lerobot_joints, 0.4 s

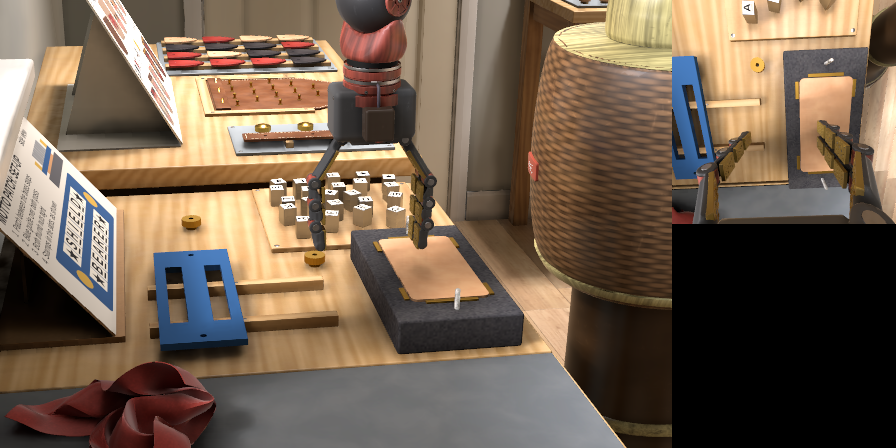R joints -39 27 32 92 0 29 -60, 458 352 77, -1 -1 -100, -99 -16 1, 102. Torso joints 261. Camera 527 1555 555, -2 -93 -36, -100 2 1
{"j1.pos": -39.4, "j2.pos": 27.5, "j3.pos": 32.2, "j4.pos": 91.6, "j5.pos": 0.2, "j6.pos": 29.0, "j7.pos": -59.9, "grip.pos": 77, "t1.pos": 260.5}

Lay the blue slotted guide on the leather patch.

{"j1.pos": -34.4, "j2.pos": 37.4, "j3.pos": 26.8, "j4.pos": 78.4, "j5.pos": -0.4, "j6.pos": 37.4, "j7.pos": -64.3, "grip.pos": 77, "t1.pos": 260.5}
